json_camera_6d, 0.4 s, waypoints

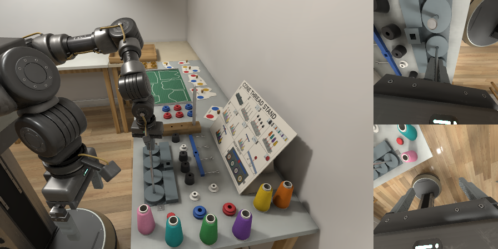R -210 174 462, -1 82 57, -4 57 -82, 110. L -144 88 876, 0 72 69, -100 -5 6, 7. Base. Camera 675, 1 -82 -57
{"right": {"position": [-0.210, 0.174, 0.462], "rotation": [0.999, 0.031, -0.031, -0.043, 0.571, -0.820], "gripper": 0.110}, "left": {"position": [-0.144, 0.088, 0.876], "rotation": [-0.079, 0.688, -0.722, -0.997, -0.051, 0.060], "gripper": 0.007}, "base": [0.000, 0.000, 0.000]}

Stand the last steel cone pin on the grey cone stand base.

{"right": {"position": [-0.210, 0.174, 0.462], "rotation": [0.999, 0.030, -0.031, -0.043, 0.571, -0.820], "gripper": 0.110}, "left": {"position": [-0.145, 0.103, 0.887], "rotation": [-0.079, 0.688, -0.722, -0.997, -0.051, 0.060], "gripper": 0.000}, "base": [0.000, 0.000, 0.000]}
